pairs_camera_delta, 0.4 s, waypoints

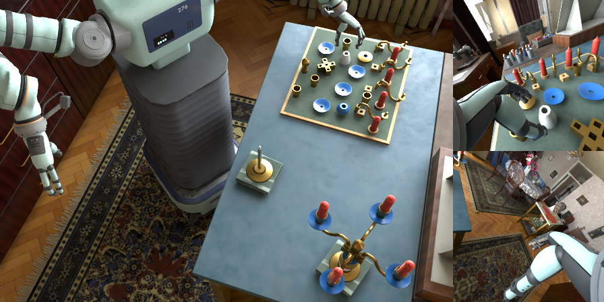R -384 48 998, 6 50 87, 18 85 -50, 81, tips 13 -10 103, 18 89 104, 3 90 105. L 429 -378 1547, -2 81 58, -98 -13 14, 56, tips 13 -5 105, 20 -74 106, 5 -74 105. Base. Camera 1258, -6 -50 -87

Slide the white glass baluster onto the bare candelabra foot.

R: position x=+0 y=+1 z=+0 | L: position x=-2 y=+41 z=+30 rotation rx=+0.1 ry=-0.2 rz=-0.4 grip=+1 thumb thumb_x=+0 thumb_y=+0 thumb_z=+0 index index_x=+1 index_y=+0 index_z=+0 middle middle_x=+0 middle_y=+0 middle_z=+0 | base forward=+0 left=+0 turn_left=+0.0
